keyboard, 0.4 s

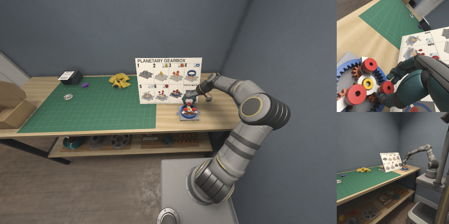R 132 547 493, 0 100 0, -97 0 24, 29, tips 12 18 105, 20 60 106, 6 60 105. Base. Camera 615, 0 79 61, 100 0 0

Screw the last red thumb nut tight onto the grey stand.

> f1 q48 x1
